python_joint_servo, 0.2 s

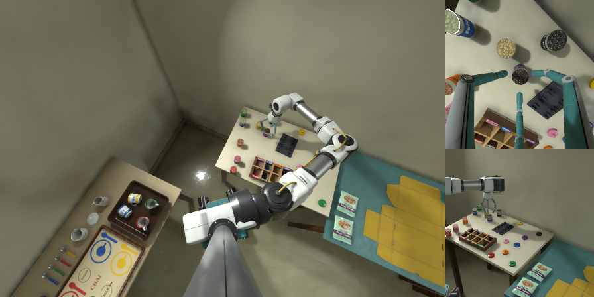R joints 70 73 -86 83 -94 74 -48, 486 -469 89, -1 0 -100, -52 -85 0, 62, tips 0 -38 200, 33 19 200, -33 19 200. Torso joints 443. Base. Camera 35 -26 1142, 35 -9 -93, -25 -97 -1
arm.servo_j([1.225, 1.276, -1.507, 1.455, -1.643, 1.292, -0.839])
arm.gripper.move(0.062)
arm.move_thumb(0.000, -0.038, 0.200)
arm.move_index(0.033, 0.019, 0.200)
arm.move_middle(-0.033, 0.019, 0.200)
torso.move(0.443)
base.move(0.000, 0.000, 0.000)

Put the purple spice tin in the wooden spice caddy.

arm.servo_j([1.220, 1.263, -1.506, 1.434, -1.646, 1.281, -0.847])
arm.move_thumb(0.000, -0.037, 0.200)
arm.move_index(0.032, 0.019, 0.200)
arm.move_middle(-0.032, 0.019, 0.200)
